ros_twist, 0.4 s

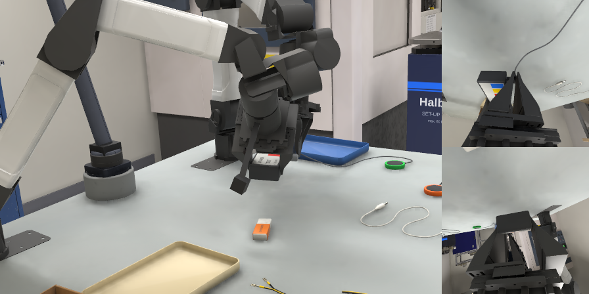R 316 100 72, -37 61 -70, -89 -46 7, 52. L 307 209 73, 8 -26 -96, 95 32 -1, 6. Camera 910 -679 392, -64 72 -27, 76 65 -7

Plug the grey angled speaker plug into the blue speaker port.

right_twist: {linear: {x: -0.005, y: 0.007, z: 0.004}, angular: {x: 0.03, y: -0.03, z: 0.01}}
right_gripper: {position: 0.041}
left_twist: {linear: {x: -0.005, y: 0.006, z: 0.007}, angular: {x: 0.03, y: -0.02, z: 0.00}}
left_gripper: {position: 0.000}
